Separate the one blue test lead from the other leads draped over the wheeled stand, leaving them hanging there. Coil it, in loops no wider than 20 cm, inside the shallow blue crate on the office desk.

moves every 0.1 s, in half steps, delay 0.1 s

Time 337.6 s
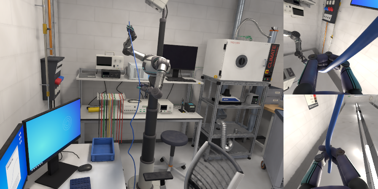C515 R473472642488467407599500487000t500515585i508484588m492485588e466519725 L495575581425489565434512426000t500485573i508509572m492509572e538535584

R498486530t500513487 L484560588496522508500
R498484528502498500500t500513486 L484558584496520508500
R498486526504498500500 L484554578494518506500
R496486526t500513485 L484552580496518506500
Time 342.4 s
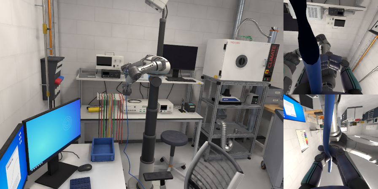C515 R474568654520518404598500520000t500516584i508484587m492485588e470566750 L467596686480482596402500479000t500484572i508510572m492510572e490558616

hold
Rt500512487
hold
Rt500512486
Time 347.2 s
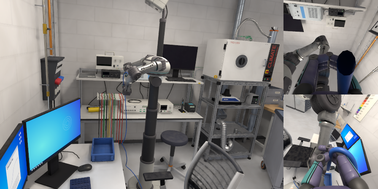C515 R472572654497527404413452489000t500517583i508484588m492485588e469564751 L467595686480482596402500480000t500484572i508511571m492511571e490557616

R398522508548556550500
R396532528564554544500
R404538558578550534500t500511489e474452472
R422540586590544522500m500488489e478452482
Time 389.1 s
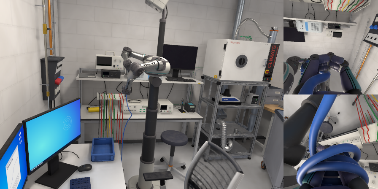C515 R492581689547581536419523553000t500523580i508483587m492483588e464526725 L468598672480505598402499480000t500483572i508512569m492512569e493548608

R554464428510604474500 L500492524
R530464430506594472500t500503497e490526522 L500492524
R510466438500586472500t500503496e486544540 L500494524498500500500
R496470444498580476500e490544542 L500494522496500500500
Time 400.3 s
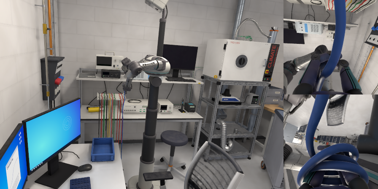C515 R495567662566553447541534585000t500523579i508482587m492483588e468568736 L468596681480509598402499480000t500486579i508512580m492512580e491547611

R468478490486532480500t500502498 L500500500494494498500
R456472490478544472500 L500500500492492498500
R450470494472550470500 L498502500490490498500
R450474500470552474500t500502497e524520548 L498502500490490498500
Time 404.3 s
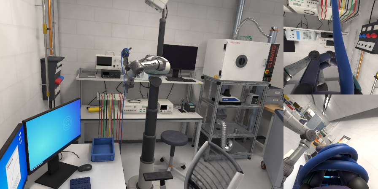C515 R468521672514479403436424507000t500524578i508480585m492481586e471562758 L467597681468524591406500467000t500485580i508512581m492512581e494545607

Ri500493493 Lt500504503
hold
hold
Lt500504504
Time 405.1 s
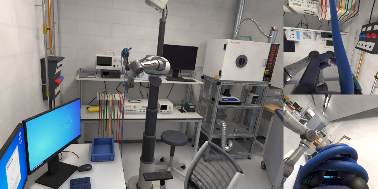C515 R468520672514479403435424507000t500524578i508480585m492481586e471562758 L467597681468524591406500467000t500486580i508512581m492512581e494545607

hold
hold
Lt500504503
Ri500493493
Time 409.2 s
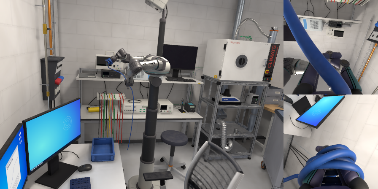C515 R426554654430564468462429440000t500524578i508480585m492481586e463538722 L473586689480509598402500480000t500486580i508512581m492511581e492542609

R476540630560530482500e496488534 L508504470478500496500t500503503
R496528638556526476500e496476550 L498504466478500496500t500503502
R514520640552524470500e500458558 L490502464480500496500
R534518638548524464500t500500501e506442560 L480500462482500496500
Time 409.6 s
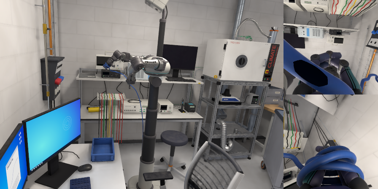C515 R422563684440578516439468427000t500524578i508480585m492481586e462533732 L474587682481525595402500480000t500486580i508512581m492511581e495534606

R556520632542524456500e514438560 L468502462484500496500t500503503
R582516622534522448500e520440558 L454502466488500498500
R606512602526522442500t500501499e522452554 L446502474492500500500
R628510572516522440500t500501498e518476548 L442500484494498500500t500504503
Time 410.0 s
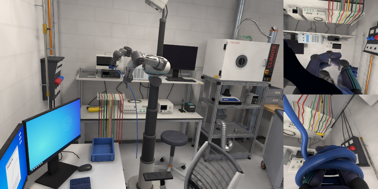C515 R434566709468583546425508434000t500524579i508480585m492481587e465523742 L467588675482535592402500480000t500486580i508512581m492511581e494528609

R640504538508520438500e510498536 L440500494t500504504
R646496504498520436500i500494493 L442498504502500500500
R642490470488522438500i500494494 L450498512506500500500
R632484442480522440500t500499501 L460498518508500502500
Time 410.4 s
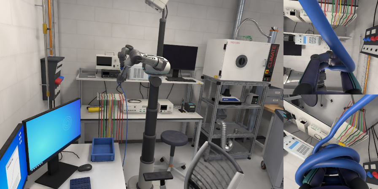C515 R468567718520583552430549448000t500525577i508480585m492481586e467521750 L453588674482536591402500480000t500486581i508512581m492511582e488528618

R620480420472522444500 L472498524512500502500
R602476402464526450500 L480496526516498502500t500503503
R580476392456528454500i500494493 L490496528518498504500
R558478386450528462500 L502496528520500504500
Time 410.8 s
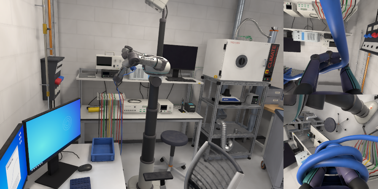C515 R492563700559576527443563446000t500525578i508480585m492481586e464524743 L447587680481527594402500480000t500486580i508511581m492510582e486534621

R538480384444526470500 L514494528522500504500
R518484386438526480500 L520496524522500504500
R500486392434530492500t500500499 L524496520522500504500
R482488402436532502500 L526494516522500504500
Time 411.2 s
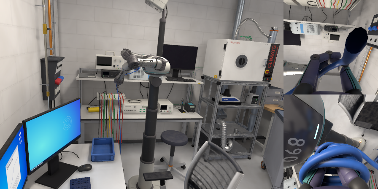C515 R498559675574565483443548434000t500525578i508479585m492480586e462532738 L450586685480511597402500480000t500486580i508511581m492510582e486540619

R470490412438532510500t500499501 L526494514520500504500
R460494424444534520500e498514504 L522496510518500504500
R452498436452534528500i500495495e500500504 L520496506516500504500t500504504
R446500446458534534500m500494493e502486502 L520496502514500504500
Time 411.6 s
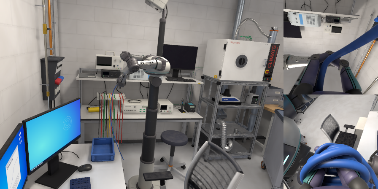C515 R492558658561557445426517435000t500525577i508479584m492480585e462535737 L454585688480497598402500480000t500486580i508511581m492511582e487544618

R440502454466536540500 L518496500512500502500
R438506464474536544500t500499500 L514496500510500502500
R446506476482532540500 L512498500506500502500t500503502
R460504488490522530500e520428482 L508500500
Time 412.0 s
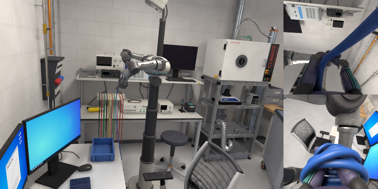C515 R477559646522552417412474460000t500525578i508478584m492479585e464523736 L458584688480487597402500480000t500486581i508511581m492511582e488548616

R470504494496514522500e510470490 L506500500
R474504496498514520500t500499502e496510500 L504500500
R472504496498516520500e490532504 L502498500
R464506498502518524500t500499501e488540504 L504500498
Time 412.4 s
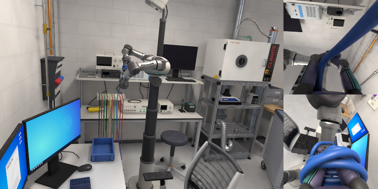C515 R470560645503551414414458472000t500525578i508478584m492479584e464523735 L459584688480486597402500480000t500486580i508511581m492511582e488548616

R448512500508526536500 L506500496496500500500
R434516506516534546500t500499500 L506500496494500498500
R430520514524536548500 L506502494490498498500t500504504
R432522522534534544500 L504502494488498498500
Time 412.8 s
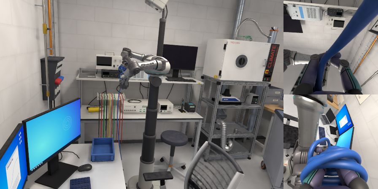C515 R459563645476554419422440483000t500525578i508478584m492479584e463527734 L460584687481488597402500480000t500486580i508511581m492511582e488547615

R434526532542532538500 L502502494484500498500
R436528542550530532500 L498502492482500496500
R440528552556530524500e512476466 L494502492480498496500
R448528558558528516500e510486468 L494504494478498496500t500503503
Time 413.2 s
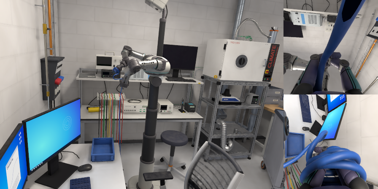C515 R442569654439564453439424476000t500525578i508478584m492479584e466521725 L460585685480501598402500480000t500486580i508511581m492511582e489541614

R460526558554522506500 L492504496480500496500t500503502
R472520550546516500500 L492502496484500496500
R484512536532512498500 L496500498488500498500
R494508522518506498500 L498500500492500500500
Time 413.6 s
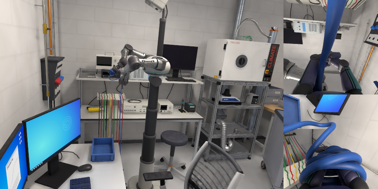C515 R434574665432572486438433460000t500525578i508478584m492479585e467519721 L458586685480513597402500480000t500486580i508511581m492510582e488537615

Rm500494493
R500500502502502500500
Lt500503504
hold
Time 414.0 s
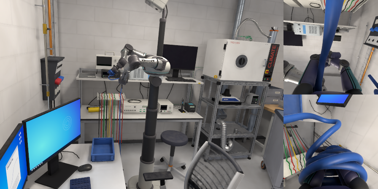C515 R433575668432573494435437457000t500525577i508478584m492480585e467519720 L458587685481516597402500481000t500486580i508511581m492511582e488536615

Lt500504504
Rt500499501
hold
R498498502 L502498498498496500500
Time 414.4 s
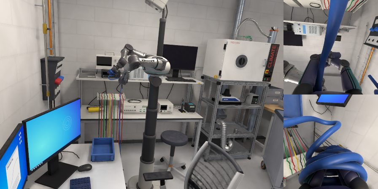C515 R433575668432573494435437457000t500525577i508478584m492480585e467519720 L458587685481516597402500480000t500486581i508511581m492511582e488536615

R492496502504500500500 L506500496498490500500t500503503
R486494502508502500500 L510502494496486500500t500503502
R482492504510504498500 L514502492494480498500
R478490508510504498500 L516504490492476498500
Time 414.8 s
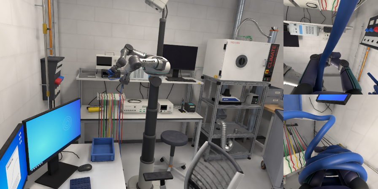C515 R430574668433574498434440455000t500525577i508478584m492480585e468519719 L460587683471519594405500470000t500486580i508511582m492510582e491538611

R474488514512504498500 L518504488492474498500
R472488518514504496500 L520504488492472498500
R472488522514504496500 L522504488492470496500
R472490526512504496500 L524504486490472496500t500503504
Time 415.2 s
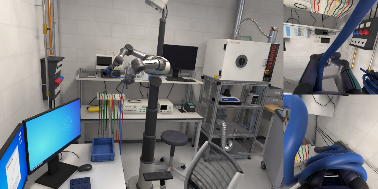C515 R425572671435576506432445452000t500525578i508478584m492479585e468519719 L463588681455524586411501454000t500486580i508511582m492510582e495541605

R474490532512504494500 L522506486490478496500
R476492534512502494500 L522506488492486496500
R480492532510502494500 L522506490494494496500
R484492530510504496500 L520504492494498496500
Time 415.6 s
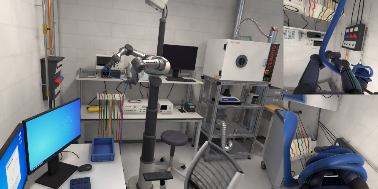C515 R418570679439578515428454449000t500525578i508478584m492479585e467520721 L468590678445531577419500442000t500486581i508511581m492510582e496539604

R490494526508502496500 L516502494494500498500t500503503
R494496520 L512502494t500503502
R496498510502500498500
hold
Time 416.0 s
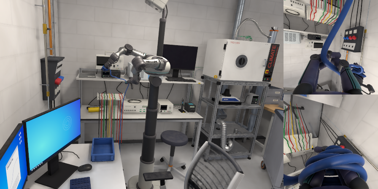C515 R417569683441579519426457448000t500525578i508478584m492479585e467519723 L471590677445534576419499442000t500487581i508511582m492510582e497538603

L502500500
hold
hold
hold
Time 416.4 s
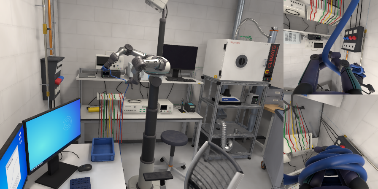C515 R417570683441579519426457448000t500525578i508478584m492479585e467519722 L471590677445534577419500442000t500487580i508511581m492510582e497538603

Lt500503503
hold
Lt500503503
hold
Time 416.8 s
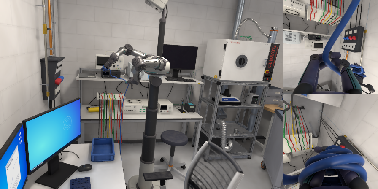C515 R417570683441579519426457448000t500525578i508478584m492479585e467519722 L471590677445534577419500442000t500487581i508511581m492510582e497538603

hold
hold
Lt500502502
hold
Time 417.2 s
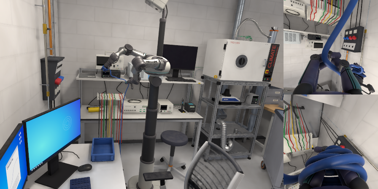C515 R417570683441579519426457448000t500525578i508478584m492479585e467519722 L471590677445534577419500442000t500487581i508511581m492510582e497538603

hold
hold
hold
R506496512504502498500
R514494526508502496500
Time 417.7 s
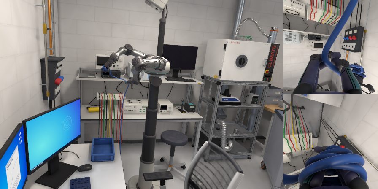C515 R417569684442579520425458448000t500525578i508478584m492479585e467519723 L471590677445534577419500442000t500487581i508511581m492510582e497538603

R526488546514504490500 L502498500500502500500t500503503
R540482564520506484500 L502498500500506500500
R560474580524508476500 L500498500500514500500
R578470590528508468500 L498496500502520500500
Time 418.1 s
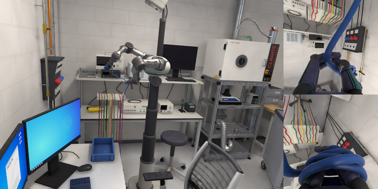C515 R424567695450581531421471446000t500525578i508478584m492479585e467515728 L471590677448534578416500445000t500487581i508511581m492510582e497538603

R580478580526508464500 L492496496502524500500
R574490564520508464500 L484496490500526500500e518508482
R572498554518508462500 L472498484496524500500t500503502e502490498
R576502544516508454500 L454500484494524500500
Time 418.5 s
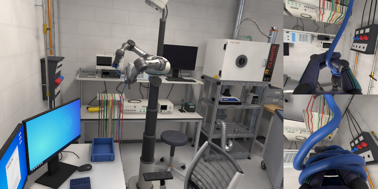C515 R441563711473584547414502449000t500525577i508478584m492479585e471509739 L468589676463534587408500461000t500487581i508511582m492510582e501539599

R582504530512508448500 L444498488494528498500
R588502514506508446500 L442496496496524496500
R592500496498510446500 L446498502500516498500
R598498474490510446500i500495494 L458498510504508500500
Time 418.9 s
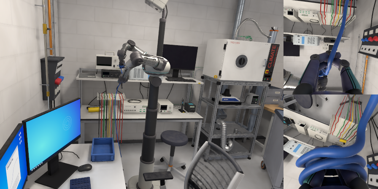C515 R462564716514584553421541456000t500525578i508478584m492479585e471510744 L455589674481537591402499479000t500487580i508511582m492510582e490530613

R600500460486510446500 L470498516506502500500
R594500448478512450500 L478496522510500502500
R582500440472512454500 L486498524510498502500
R566500440472512460500 L492498522510498502500t500503503
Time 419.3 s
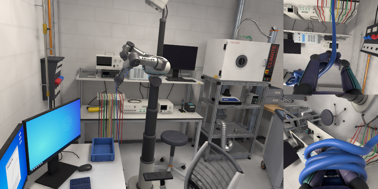C515 R481564707545580540435560454000t500525577i508478584m492479585e469512743 L450589678481532593402500480000t500487580i508511582m492510582e488532617

R550498446474512468500 L498498518510500502500
R532498460478508480500 L502496512508500502500t500503503
R518498476486504490500 L502498508
R508500490494502494500 L502498504502500500500t500502502
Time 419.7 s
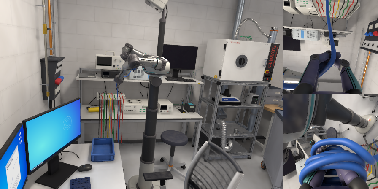C515 R491563696563574523444564447000t500525577i508478584m492479585e466517741 L449588681480526595402500480000t500487581i508511582m492510582e487535618

hold
hold
hold
hold
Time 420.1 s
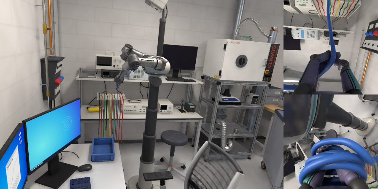C515 R491564696565573521445564447000t500525577i508478584m492479585e466518740 L449588681480525595402500480000t500486580i508511582m492510582e487536618

hold
Lt500503503
Ri500496495
hold
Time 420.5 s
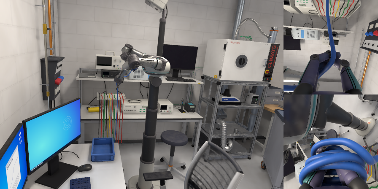C515 R491564696564573521445564447000t500525577i508478584m492479585e466518740 L449588681480525595402500480000t500487581i508511582m492510582e487536618

Lt500503503
hold
hold
hold
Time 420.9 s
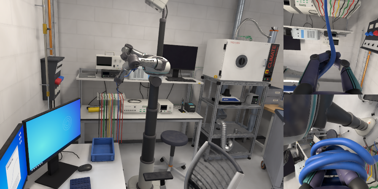C515 R491564696564573521445564447000t500525577i508478584m492479585e466518740 L449588681480525595402500480000t500487581i508510582m492510582e487536618

Lt500503502
hold
hold
Rt500498502
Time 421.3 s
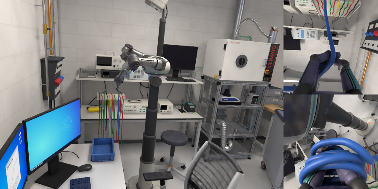C515 R491564696564573521445564447000t500525577i508478584m492479585e466518740 L449588681480525595402500480000t500487580i508510582m492510582e487536618

hold
hold
hold
hold
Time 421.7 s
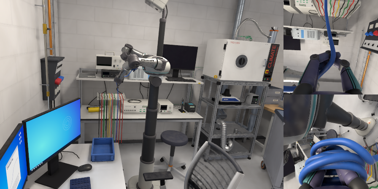C515 R491564696564573521445564447000t500525577i508478584m492479585e466518740 L449588681480525595402500480000t500487581i508510582m492510582e487536618

Lt500503503
Rt500499501
hold
Rt500498502
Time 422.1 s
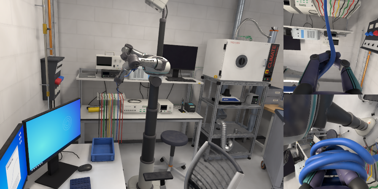C515 R491564696564573521445564447000t500525577i508478584m492479585e466518740 L449588681480525595402500480000t500487581i508510582m492510582e487536618

hold
Lt500502502
hold
hold
